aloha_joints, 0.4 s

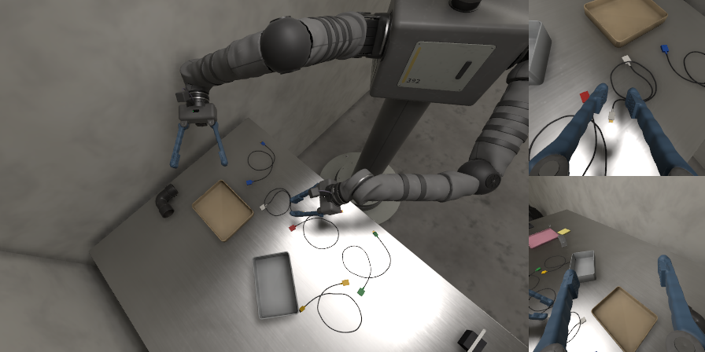R joints 125 18 109 107 -18 -129 87, 481 -606 293, 92 21 -34, 25 -97 8, 124. L joints 57 -10 -71 76 -143 66 -23, 486 -338 64, 13 -71 -69, -98 -18 0, 29. Camera 757 -285 928, -38 -19 -90, -22 97 -11
[1.001, -0.168, -1.238, 1.320, -2.489, 1.150, -0.399, 0.24, 2.190, 0.316, 1.896, 1.864, -0.321, -2.253, 1.512, 1.00]

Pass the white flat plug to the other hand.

[0.968, -0.169, -1.249, 1.285, -2.476, 1.107, -0.431, 0.06, 2.190, 0.316, 1.896, 1.865, -0.321, -2.253, 1.512, 1.00]
